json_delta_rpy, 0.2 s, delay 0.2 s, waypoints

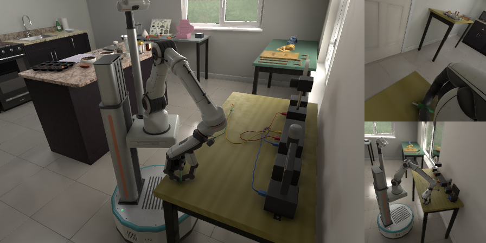R 245 -512 -1, -1 -24 -97, -100 3 0, 0, tips 24 51 154, 26 77 156, 9 62 91, -14 58 81, -31 58 73. Base. Camera 325 -1231 681, -7 87 -49, 100 6 -4

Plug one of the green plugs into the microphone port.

{"arm": {"position": {"x": 49.0, "y": -15.8, "z": 24.5}, "rotation": {"roll": -5.6, "pitch": 0.3, "yaw": 8.3}, "thumb": {"thumb_x": 1.4, "thumb_y": 9.3, "thumb_z": -4.4}, "index": {"index_x": 2.2, "index_y": -8.6, "index_z": -5.3}, "middle": {"middle_x": 0.0, "middle_y": 2.0, "middle_z": -1.8}, "ring": {"ring_x": 0.1, "ring_y": 1.8, "ring_z": -1.6}, "little": {"little_x": 0.7, "little_y": 0.0, "little_z": -0.2}}, "base": {"forward": 0.0, "left": 0.1, "turn_left": 0.0}}
